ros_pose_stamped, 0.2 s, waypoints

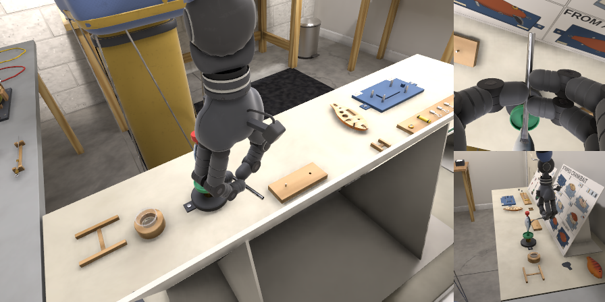R 752 -59 132, 0 0 -100, 25 -97 0, 0, tips 0 -12 159, 15 9 160, -15 8 160. Base. Camera 1037 -197 484, -68 30 -66, 48 87 -10
pose: {position: {x: 0.7524, y: -0.0591, z: 0.1317}, orientation: {x: 0.992, y: 0.126, z: 0.002, w: 0.002}}
gripper: {position: 0.0000}
thumb: {thumb_x: 0.0000, thumb_y: -0.0122, thumb_z: 0.1589}
index: {index_x: 0.0152, index_y: 0.0086, index_z: 0.1598}
middle: {middle_x: -0.0152, middle_y: 0.0081, middle_z: 0.1602}
base: {forward: 0.0000, left: 0.0000, turn_left: 0.000}

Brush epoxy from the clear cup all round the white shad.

pose: {position: {x: 0.7498, y: -0.0596, z: 0.1474}, orientation: {x: 0.992, y: 0.126, z: 0.001, w: 0.002}}
gripper: {position: 0.0005}
thumb: {thumb_x: 0.0000, thumb_y: -0.0068, thumb_z: 0.1567}
index: {index_x: 0.0152, index_y: -0.0003, index_z: 0.1530}
middle: {middle_x: -0.0152, middle_y: -0.0017, middle_z: 0.1532}
